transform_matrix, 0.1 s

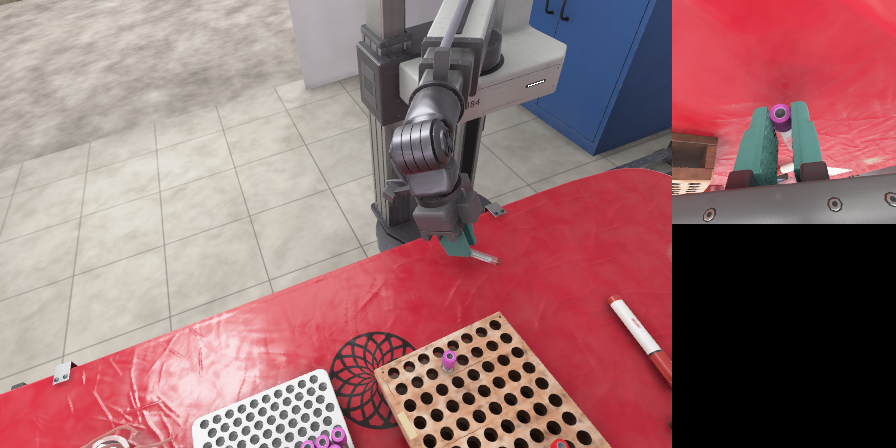R 466 -263 46, 29 24 -93, -64 77 0, 15. Camera 817 -530 561, -67 14 -72, 34 93 -13
matrix: -0.710 -0.643 0.285 0.466 -0.595 0.765 0.245 -0.263 -0.376 0.004 -0.927 0.046; gripper: 0.015

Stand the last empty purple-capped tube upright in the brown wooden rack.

matrix: -0.711 -0.644 0.285 0.466 -0.595 0.765 0.244 -0.263 -0.375 0.004 -0.927 0.072; gripper: 0.000
